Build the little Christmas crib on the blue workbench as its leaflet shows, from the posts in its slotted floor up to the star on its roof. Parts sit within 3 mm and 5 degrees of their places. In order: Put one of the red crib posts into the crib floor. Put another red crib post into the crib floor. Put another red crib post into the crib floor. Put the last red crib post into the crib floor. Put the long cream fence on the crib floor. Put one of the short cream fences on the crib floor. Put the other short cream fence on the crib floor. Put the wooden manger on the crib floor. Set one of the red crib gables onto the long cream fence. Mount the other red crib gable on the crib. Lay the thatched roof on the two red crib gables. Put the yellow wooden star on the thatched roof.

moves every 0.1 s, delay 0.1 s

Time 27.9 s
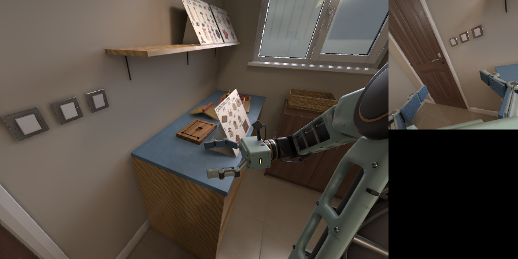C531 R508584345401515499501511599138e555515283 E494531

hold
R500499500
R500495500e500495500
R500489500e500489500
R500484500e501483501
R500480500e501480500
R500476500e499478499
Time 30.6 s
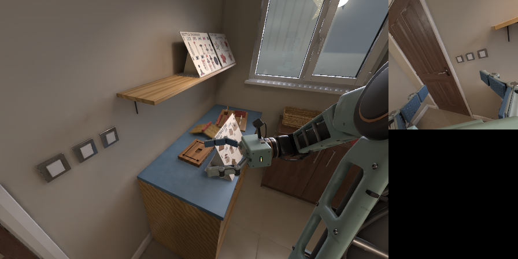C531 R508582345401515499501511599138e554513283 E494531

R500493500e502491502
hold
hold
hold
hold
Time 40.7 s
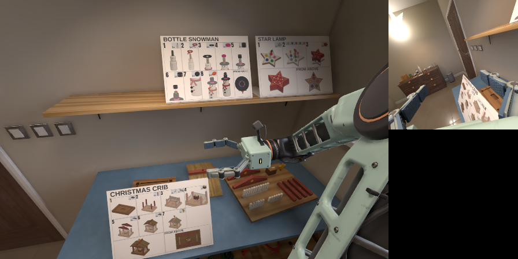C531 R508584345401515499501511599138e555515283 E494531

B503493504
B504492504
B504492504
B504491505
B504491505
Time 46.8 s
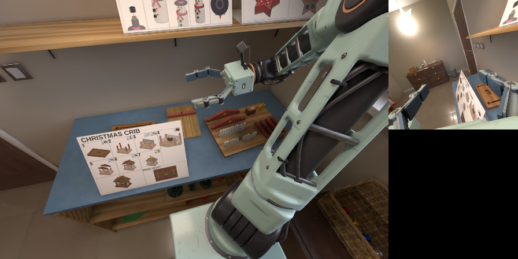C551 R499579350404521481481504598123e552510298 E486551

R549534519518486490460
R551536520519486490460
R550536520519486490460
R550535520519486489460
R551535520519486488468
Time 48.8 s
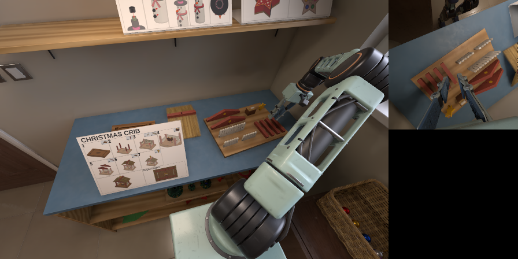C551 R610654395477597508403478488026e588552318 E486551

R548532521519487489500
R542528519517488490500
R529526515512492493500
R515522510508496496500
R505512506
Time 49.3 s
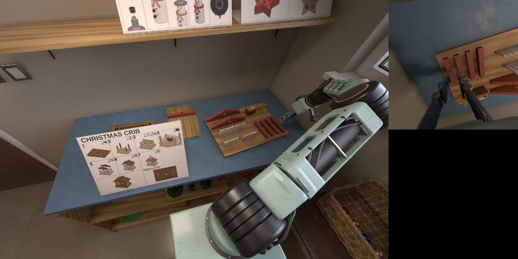C551 R631671404487594530406499465026e597567316 E486551

R501503502
hold
hold
R497510504
R495519507499500500500
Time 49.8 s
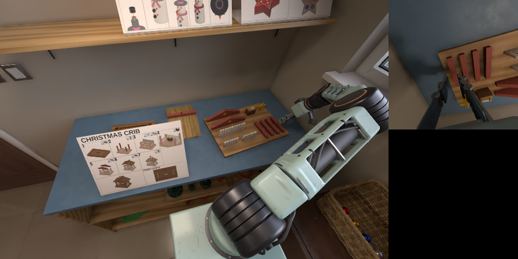C551 R632673405488594533407501464026e597568316 E486551

R495522508
R498519505
R499516503
R499512502500500500474
R500506501
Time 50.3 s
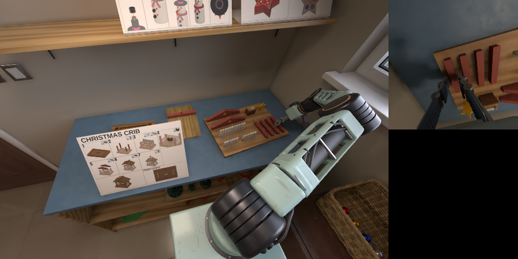C551 R629683408488594531407500464026e596576320 E486551

hold
R500500500
R500499500
R500490499501499499500
R499480496501496498500
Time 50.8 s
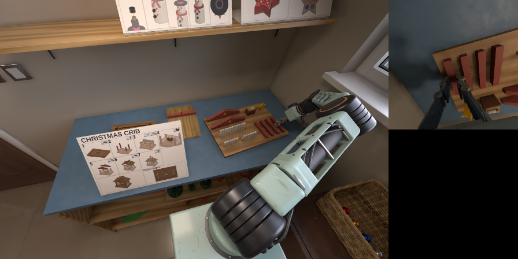C551 R630683408488594531407500464017e596575319 E486551

R493474488502490497500
R485476480502484497500
R479479469503478498500
R474484462502474501500
R472489459501472503500
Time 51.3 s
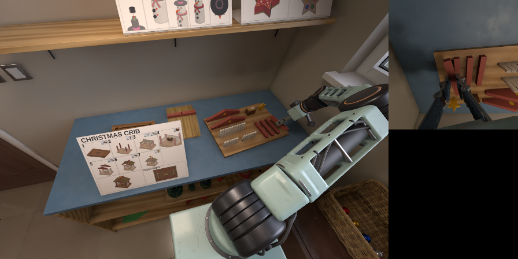C551 R623671397484593532420507440017e600559306 E486551

R471492460500471503500
R471496460500471503500
R470500460500472503500e509500477
R469507461499471502500
R468514464498471500500
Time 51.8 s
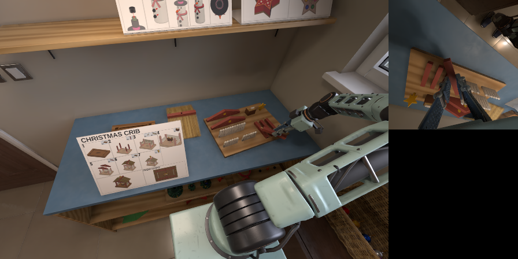C551 R607669376467592520461506408017e604555293 E486551

R466521467497472498500
R465524469496473497500
R462525473496473497500
R462524478497475498500
R467520484498480499500
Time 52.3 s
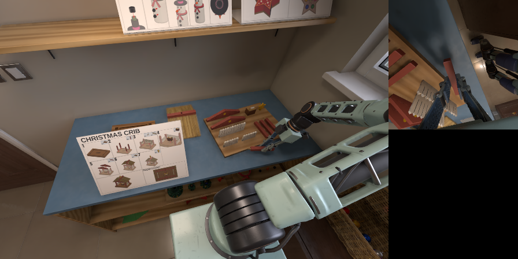C551 R588680359466594497512501401017e602555297 E486551

R475515489499485500500
R487513494500492500500
R496511498
R500506500
R500502501
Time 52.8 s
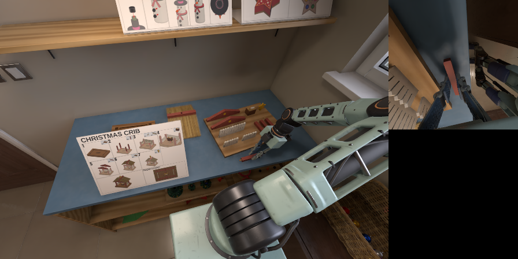C551 R579688355467594490530500405017e602558301 E486551

hold
hold
R500500500
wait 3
R500500500500500500517
hold
hold
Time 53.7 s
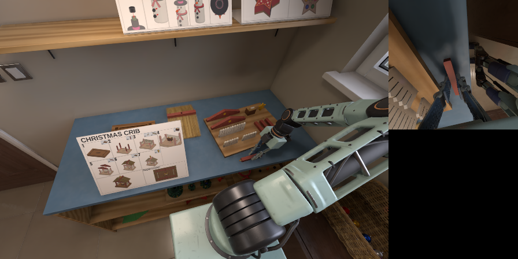C551 R579688355467594490530500405023e602558301 E486551

hold
R502495501
R505483502
R505477502501500495500
R497484499503500486500
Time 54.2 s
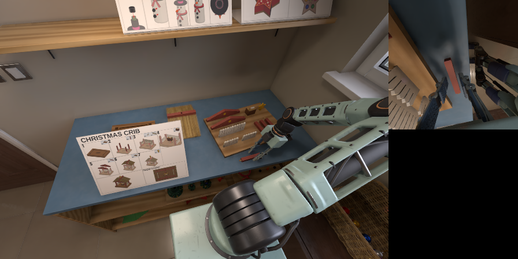C551 R580683355468594491530500404034e600552300 E486551

R489492497506500478500
R486495496507500474500
R487495496507500475500e428453538
R489495497507500480500e433469534
R490496497505500483500e438480530
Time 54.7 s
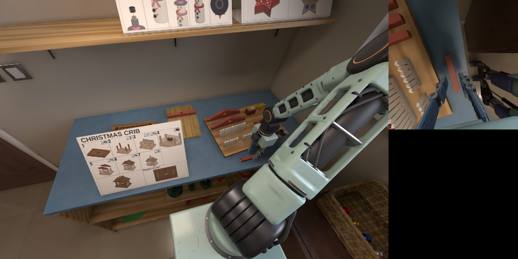C551 R575679353508600502530500405034e569529315 E486551

R491497498504500485500e443489527
R490497498504500484500e454496522
R490497497505501482500e468502518
R490497498506501480500
R489497499507500480500
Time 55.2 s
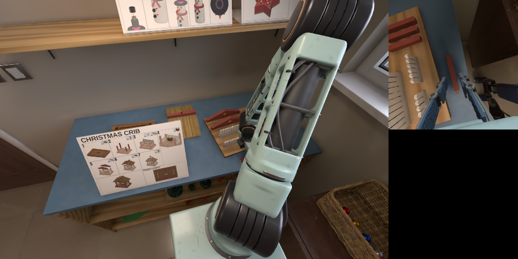C551 R570677352537592511530499405034e547527327 E486551

R489497498507500480500
R493502498505500484500
R499508500503501490500
R502507501501501495500
R502503500
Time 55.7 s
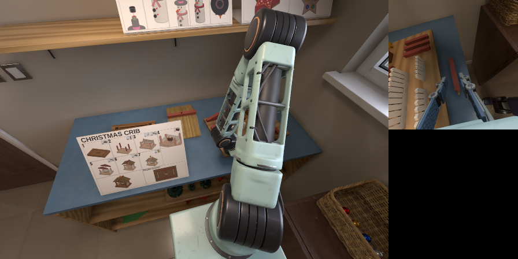C551 R566678351561577519529500404034e537538338 E486551

hold
hold
R504508501
R508516502
R509519502
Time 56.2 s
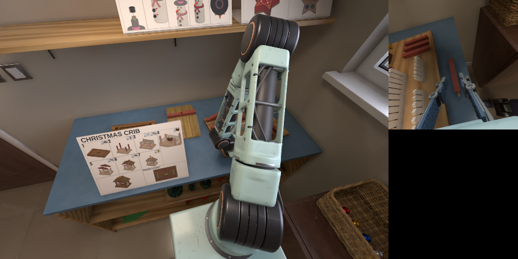C551 R568681352562577518529500404034e539541341 E486551

R507515501500499501500
R505511501
R505509501500500500466
hold
hold
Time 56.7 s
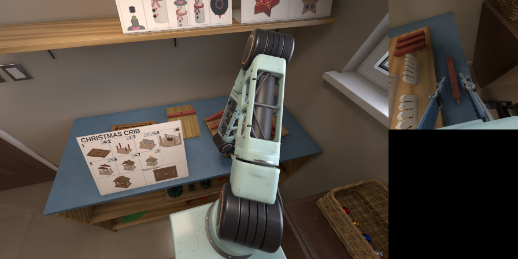C551 R571688352561577518530499404033e541547343 E486551

hold
hold
hold
R499499500
R495493501499500501500
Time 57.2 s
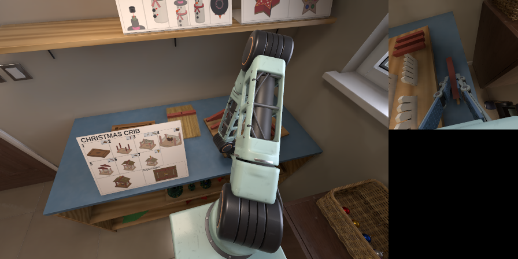C551 R571688352561577519530499405017e541547343 E486551

R489485503498500502500
R481478505497501504500
R473473507496502506500
R463468511494502508500e490463472
R454465515493501510500e494464469
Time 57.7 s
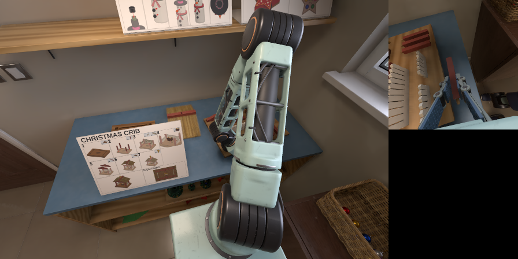C551 R559675356554583513528496404017e536531333 E486551

R449465518493501513500e500470470
R447467521493501514500e507479476
R445472524492501517500
R443478525491501519500
R442484526491501521500
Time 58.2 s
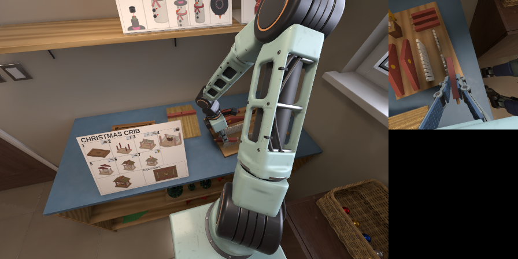C551 R530658367530595499528491405017e540522323 E486551

R439489527490501523500
R438492527490501524500
R438493526491501523500e520533525
R437494523493501521500e514535526
R436496521494502520500
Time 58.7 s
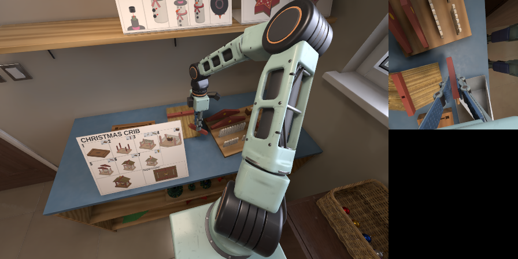C551 R496653381491598483531487406017e548537335 E486551

R435499518495502518500
R434501516497503516500
R434503513499504515500
R433503511499504514500
R433504511499504513500
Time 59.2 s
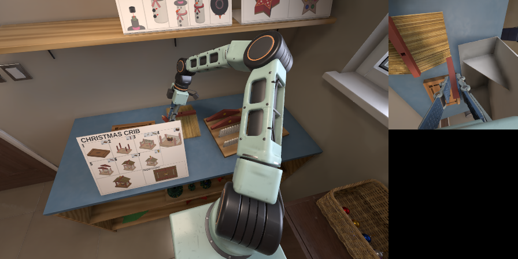C551 R461654389462590478530490405017e542553346 E486551

R433505511500504513500
R433505510500505513500
R433505509500505513500
R433505509501505513500
R434506509501505513500
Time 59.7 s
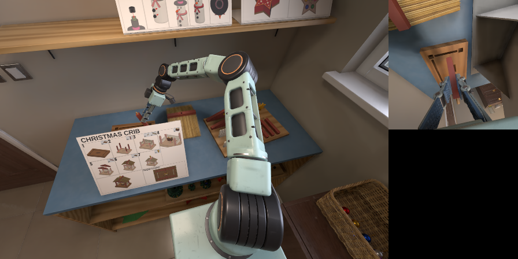C551 R425656394442579481525495403017e527568353 E486551

R434507509500505512500
R435509509500504511500
R440511508501504510500
R448512507501504508500
R461511506500503506500
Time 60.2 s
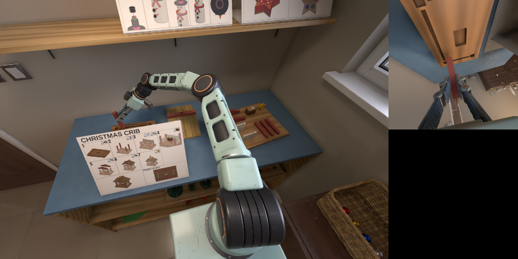C551 R392660398427567485520499402017e507586354 E486551

R473509504500502503500
R486506502
R495503500501501501500
hold
hold
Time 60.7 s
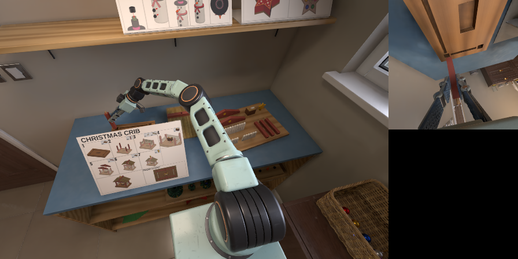C551 R385663399425564487518500402017e500591353 E486551

hold
hold
R500502501
R500504502
R500505503
R501504503500501499500
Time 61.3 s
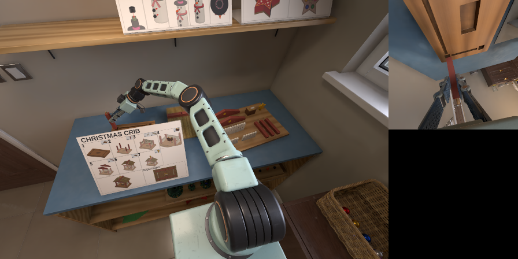C551 R385664400425564487518500402017e499593353 E486551

R501504502
R500504501
R500504500
R500504500
R500505500
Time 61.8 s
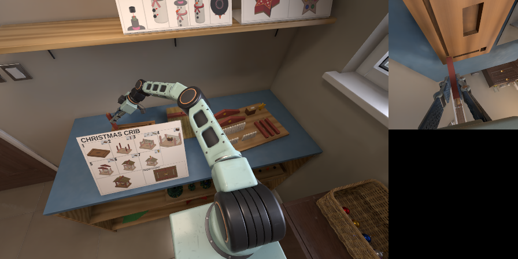C551 R385666400425565487517500401017e499594352 E486551

R500506500
R500506500
R500505500
R500504500
R500503500
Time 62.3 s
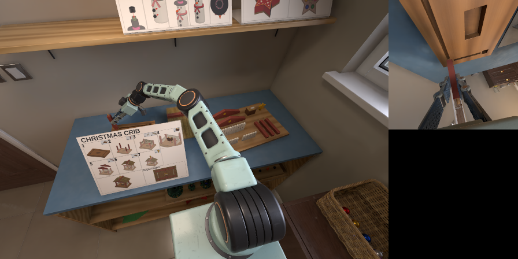C551 R385669400425565487517500401017e498596352 E486551

R500503500
hold
R500501500
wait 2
R500501500500500500514
hold
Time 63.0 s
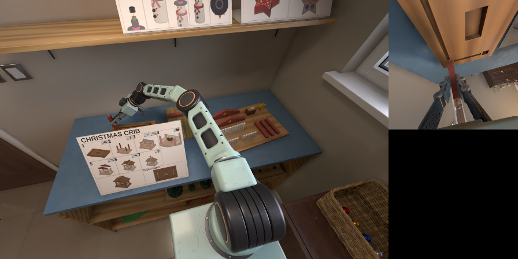C551 R385670400425565487517500401017e498596352 E486551

hold
hold
R500500500
hold
R506496501
R517487503
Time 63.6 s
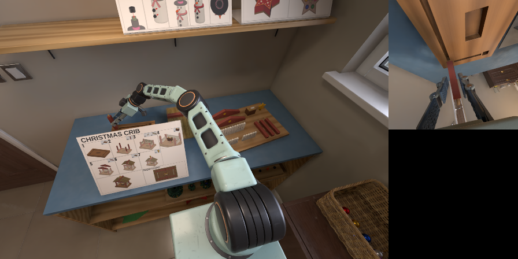C551 R385670400425565487517500401031e499596352 E486551

R526484503500501500495e532484509
R529490502499503499500
R534496500499505498500
R543498500498506497500
R553498499498508497500
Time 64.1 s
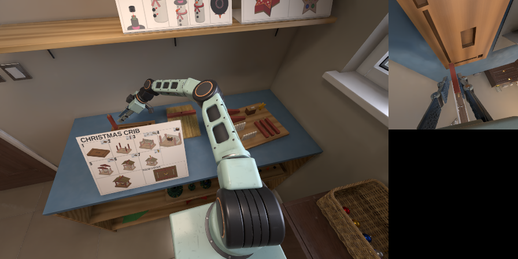C551 R401665401426566491511499401026e519585356 E486551

R559498499498509496500
R564498499497510496500
R565499499497510496500
R564499500497509495500
R564498500497509495500
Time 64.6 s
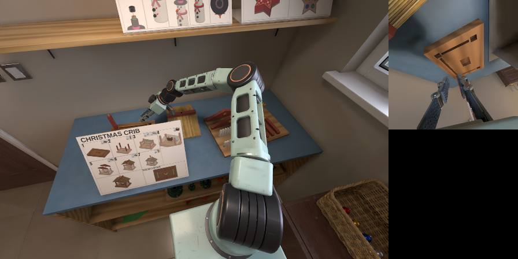C551 R434664401430571503492495400026e545568351 E486551

R563498499497510496500
R563499499497510496500
R564499500497510495500
R564499500498510496500
R564499500498510496500
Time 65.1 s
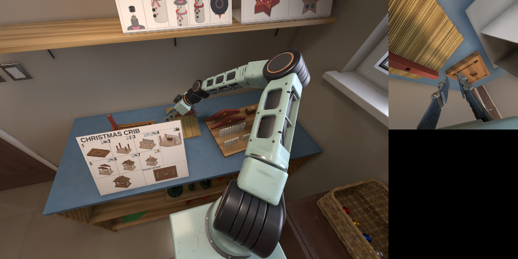C551 R469663401437577513472493404026e565556340 E486551

R564499500497510496500
R564498500497510495500
R564499499497510495500
R564499499497510496500
R565499500497510496500
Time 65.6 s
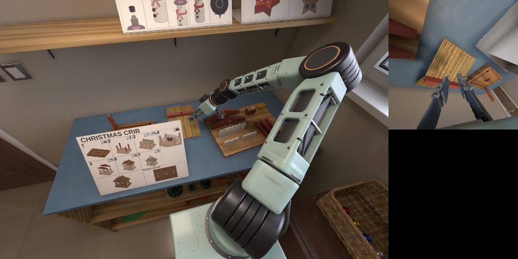C551 R504662401446582521453491412026e578548326 E486551

R564499500498510496500
R564499500498510496500
R564500499497511496500
R565500500497511495500
R563500500498510495500
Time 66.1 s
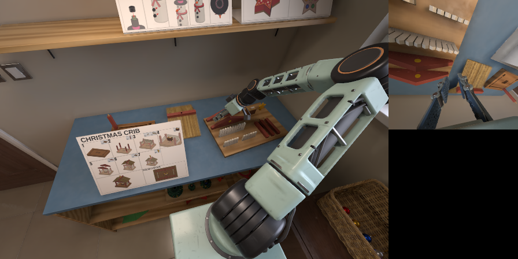C551 R539661400457586527436492424026e585544315 E486551

R563501501498510496500
R565503500498511496500
R564505500498511496500
R564507500498511496500
R564510501498511496500e510512498
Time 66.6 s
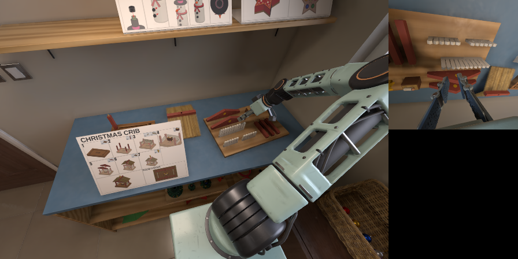C551 R574663401469590531422494438026e591546310 E486551

R564512502498511495500e510514500
R564514502497512495500
R560514503498511496500
R556514503498510496500
R547511502499509496500
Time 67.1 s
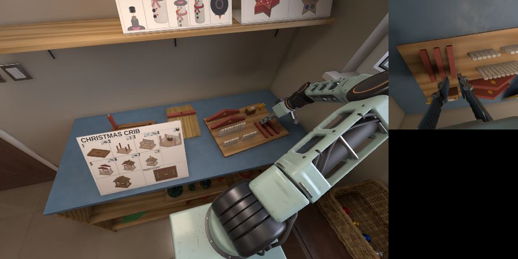C551 R608670401481593531411497455026e596557312 E486551

R535508502499507497500
R521505501500504498500
R509502501
R502500500500501499500
hold
